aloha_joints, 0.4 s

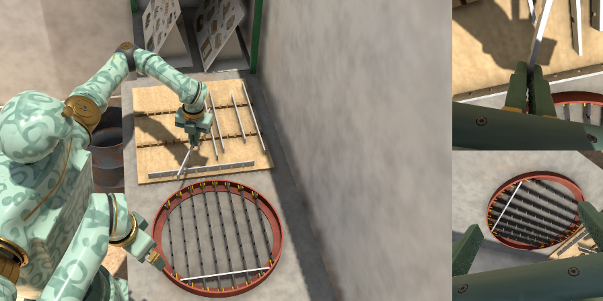R joints 131 47 -84 120 156 -106 49, 370 -129 311, 10 26 -96, -89 45 3, 110. L joints 66 87 -54 124 128 -114 -22, 366 406 101, 0 1 -100, 99 -12 0, 5. Torso joints 301. Base. Camera 612 -595 1176, -9 67 -74, 98 17 3
[1.148, 1.521, -0.947, 2.170, 2.227, -1.995, -0.387, 0.04, 2.288, 0.816, -1.463, 2.091, 2.724, -1.852, 0.854, 1.00, 0.301, 0.000, 0.000, 0.000]

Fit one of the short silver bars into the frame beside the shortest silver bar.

[1.325, 1.159, -1.071, 2.146, 2.283, -2.204, -0.263, 0.00, 2.288, 0.817, -1.463, 2.091, 2.725, -1.851, 0.853, 1.00, 0.301, 0.000, 0.000, 0.000]
